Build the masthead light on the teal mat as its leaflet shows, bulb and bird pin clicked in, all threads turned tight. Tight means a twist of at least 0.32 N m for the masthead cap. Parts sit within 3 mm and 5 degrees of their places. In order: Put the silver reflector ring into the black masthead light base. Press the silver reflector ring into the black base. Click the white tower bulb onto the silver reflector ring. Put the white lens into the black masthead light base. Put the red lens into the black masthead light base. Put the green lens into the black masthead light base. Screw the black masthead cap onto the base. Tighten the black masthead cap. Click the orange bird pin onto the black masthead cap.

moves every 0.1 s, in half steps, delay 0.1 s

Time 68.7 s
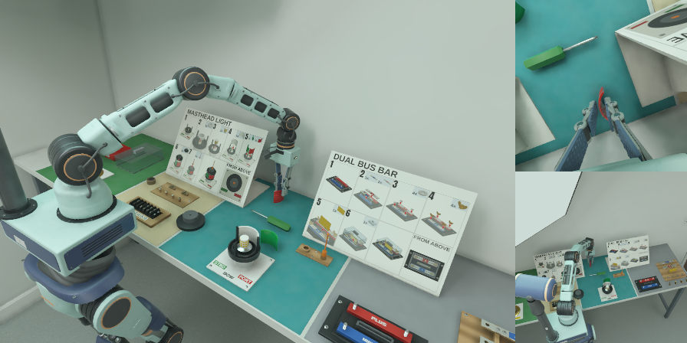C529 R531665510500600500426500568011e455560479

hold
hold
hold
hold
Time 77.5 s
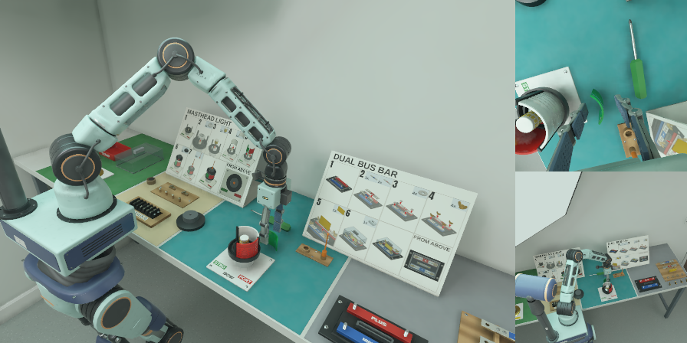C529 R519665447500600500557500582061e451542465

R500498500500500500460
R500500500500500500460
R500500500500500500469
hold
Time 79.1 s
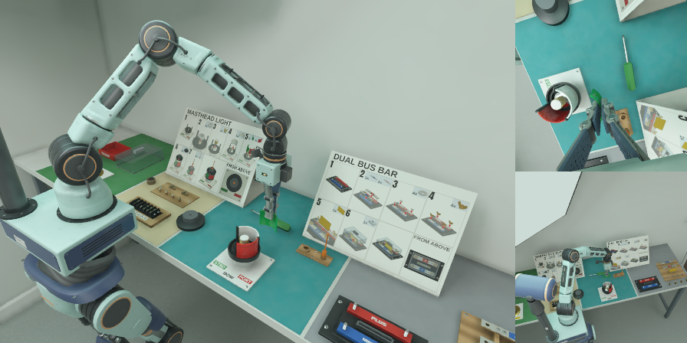C529 R517643446501600500557500582004e442532463

R479468486500448502500e478474474
R485486489500436502500e486480475
R483490491500434500500
R483490489500434500500
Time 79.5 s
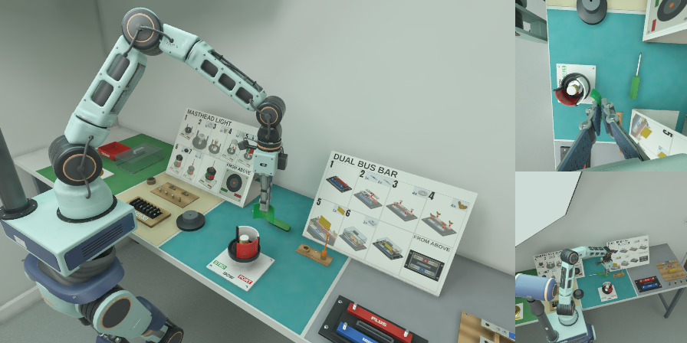C529 R512636443500600500522500598004e435525457

R481492489500434500500
R481494489500434502500
R479496488500434502500
R475496486500434502500
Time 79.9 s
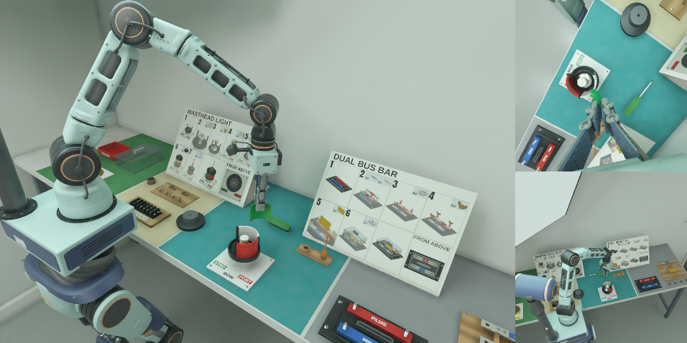C529 R508634440500600500472500596004e432521451

R473496484500434500500
R473498482500432500500
R471498482500432500500
R473498484500434502500
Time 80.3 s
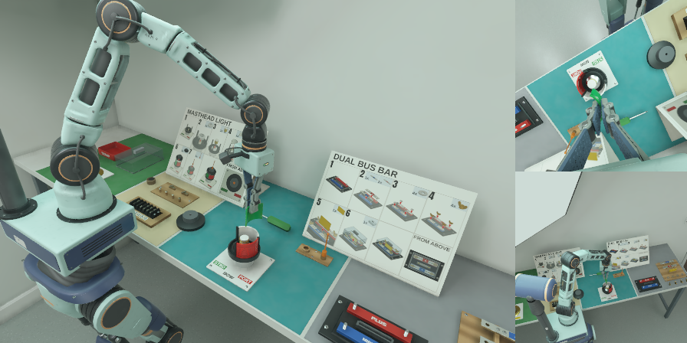C529 R502633436500600500429500570004e428518446

R473498484500434502500
R471498482500434500500
R471498482502436500500
R467498482500442500500
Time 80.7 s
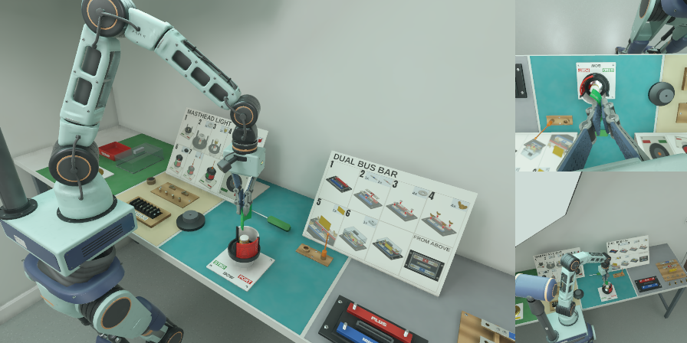C529 R496633433500600500404500527004e423515440

R466500477500454500500
R465506479500472502500
R471514482
R485514489
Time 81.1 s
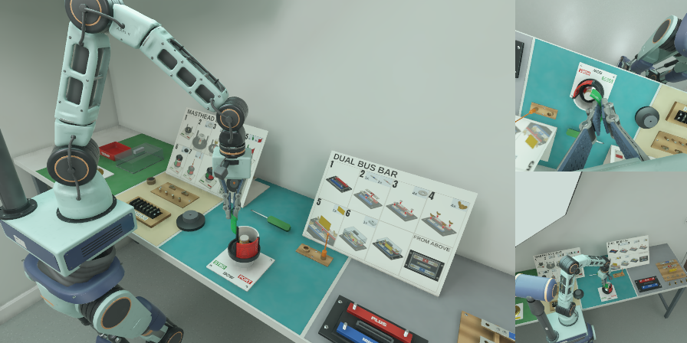C529 R489634428500600500400500499004e418513436

R494510496
hold
R500502502
R500500502500500498500
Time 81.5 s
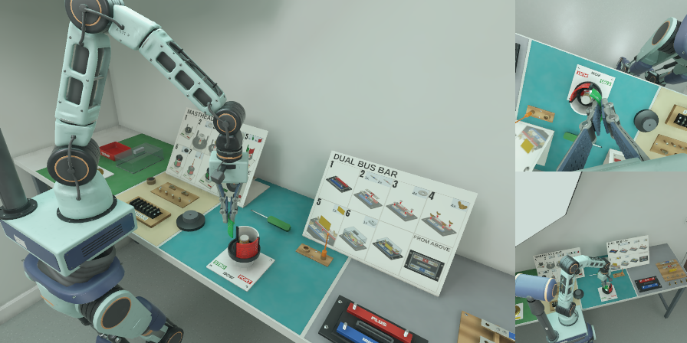C529 R487636427499600500400499499004e418513436

hold
hold
hold
R502518498
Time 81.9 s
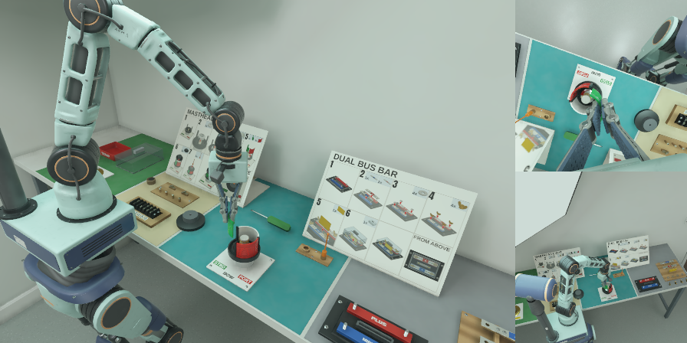C529 R487636427500600500400500499004e417512436

R506536498
R508548501
R508550501
R506542500
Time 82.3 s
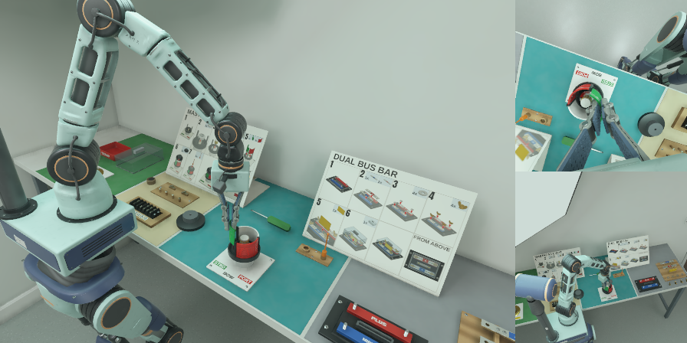C529 R489644427500600500400500499004e423514437

R504532500
R502524500
R502520500
R502518500
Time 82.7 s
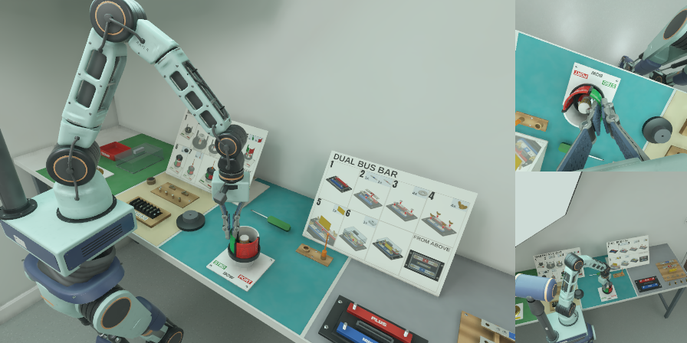C529 R489651427500600500400500499004e428517438

R502516500
R502510500
hold
hold
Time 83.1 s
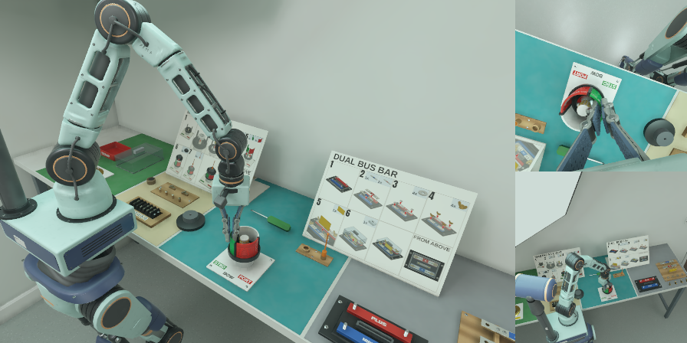C529 R489653427500600500400500499004e430518438

R504504500500500500512
hold
hold
R498500500
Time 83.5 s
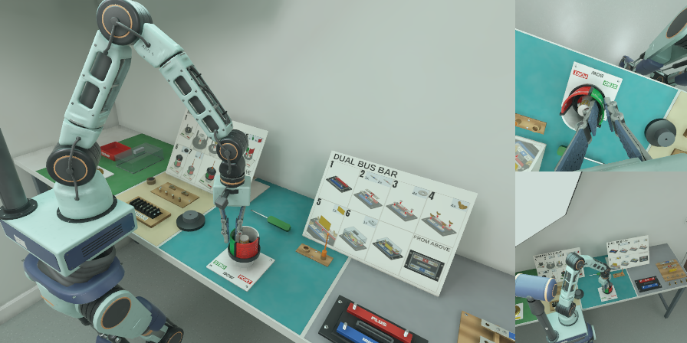C529 R490653427500600500400500499018e431518438

hold
hold
R500480500
R498458504500500500540
R483442519500498500540
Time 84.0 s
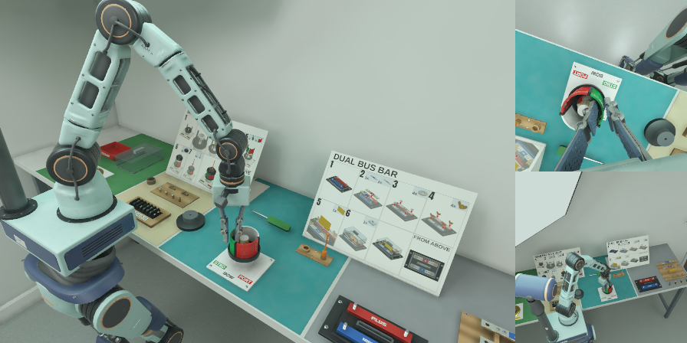C529 R490652427500600500400500499018e430518438

R467440538500496500540
R447462560500492500540
R432488577500490502540
R428504583500490502540
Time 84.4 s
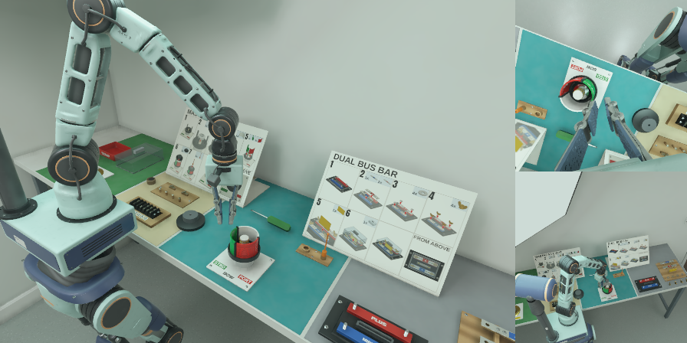C529 R483641435501600500400501496019e416512437

R428506585500490500540
R426506583500490502529
R428508583500490502500
R430516581502490502500
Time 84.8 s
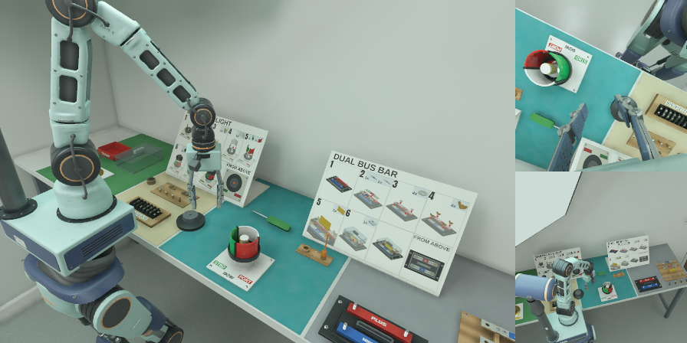C529 R466642453501600499401500488069e405510437

R434528575502490500500
R450552556502492500500
R467572538
R487566519
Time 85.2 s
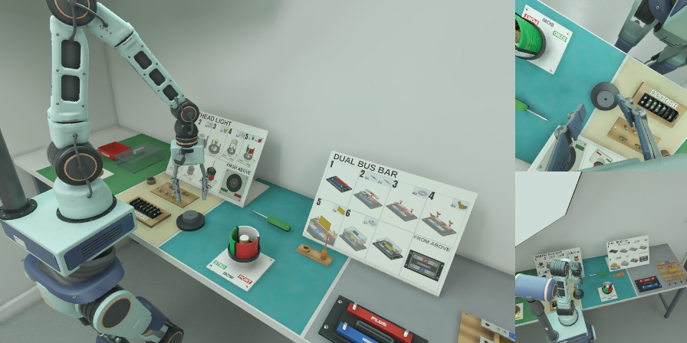C529 R452648469501600499402501481069e404510441

R496550506
R500528500
R500512498
R500504500
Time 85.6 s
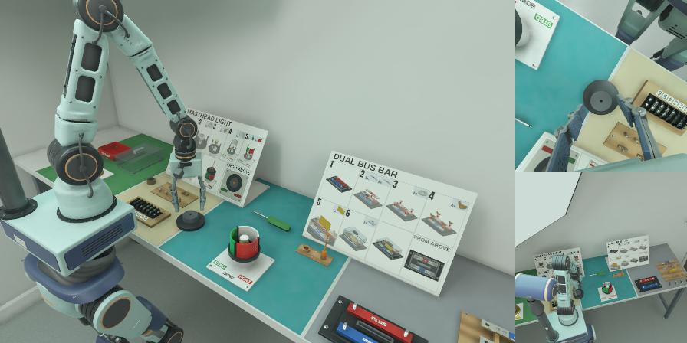C529 R451660472500600500402500481069e413513449

hold
R500500500
hold
hold
R500510500
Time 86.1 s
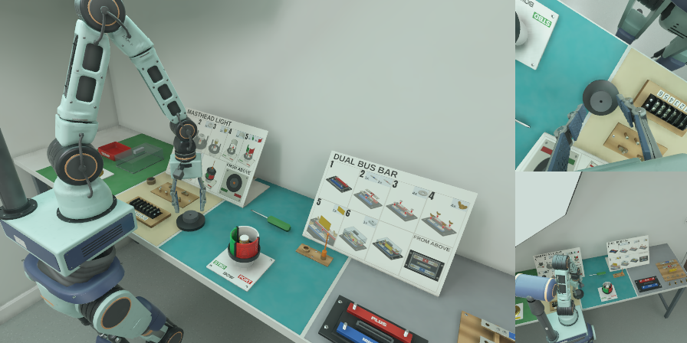C529 R451660472500600500402500481069e413513449

R500522502
R500526502
R500526502
R500524502
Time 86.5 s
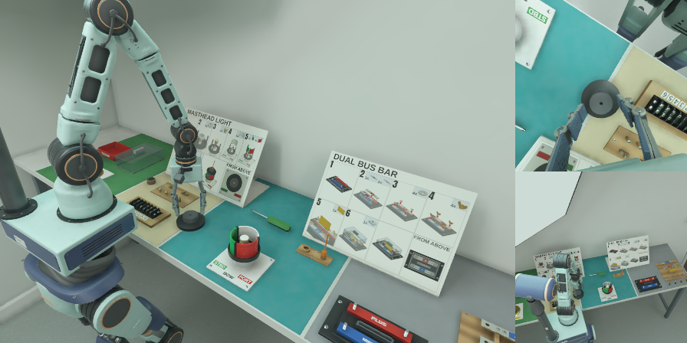C529 R451665472500600500402500481069e417515452

R500518500
R500510500
R500504500
hold
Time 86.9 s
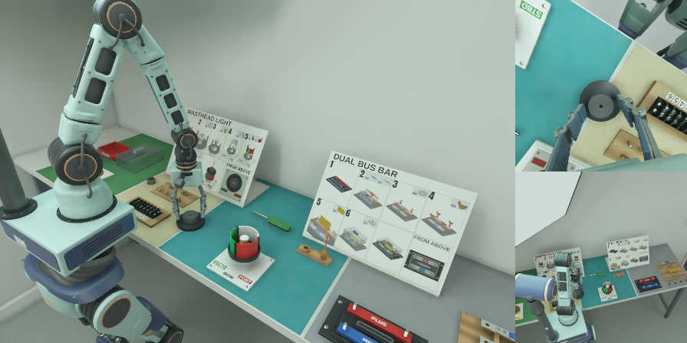C529 R451668472500600500402500481069e420517454

hold
hold
R500500500500500500472
hold
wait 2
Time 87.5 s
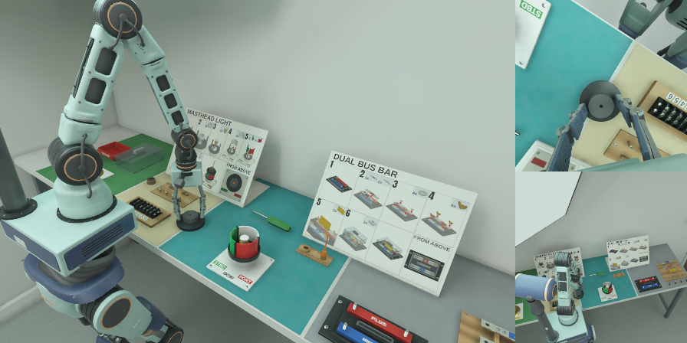C529 R451668472500600500402500481059e421517455

hold
hold
hold
hold
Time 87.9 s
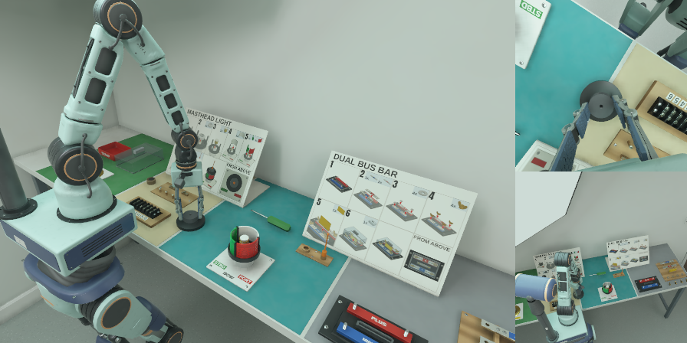C529 R451668472500600500402500481050e421517455

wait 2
R500480500
R500456500
R500428498
R504408496
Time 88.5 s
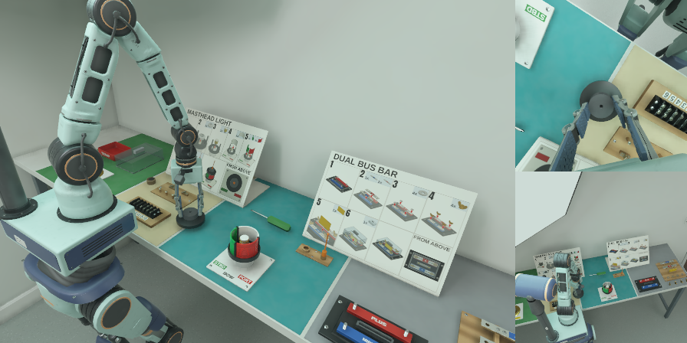C529 R451663472500600500402500481050e416515452

R515398487
R530404474498494502500
R547428457498470502500
R560454444500444500500
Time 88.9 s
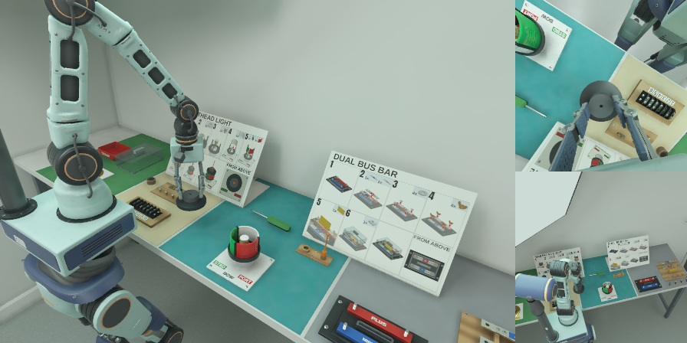C529 R454643469500600500402500480050e401509438

R571476435500436500500
R580490428498440500500
R582496426498442500500
R584496424500440498500
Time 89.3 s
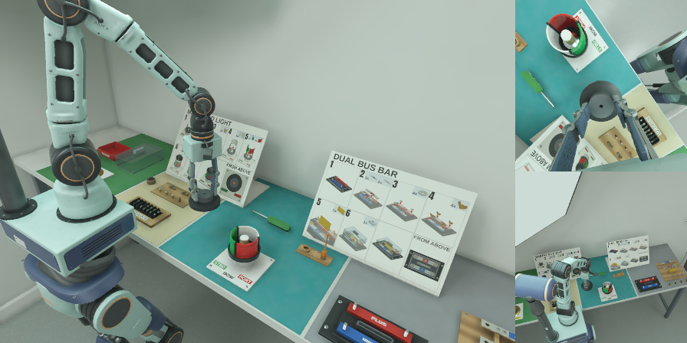C529 R469636455499600500420500441050e404509437

R582496424500440498500
R582496424498442498500
R578496425498448498500
R571498433500458498500
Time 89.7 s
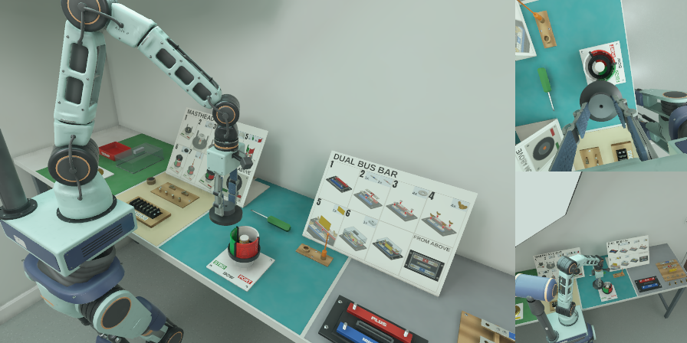C529 R487635439499600500453500412050e416512437

R552506452500476500500
R534514470498490500500
R515514487498498498500
R504508496e505504508
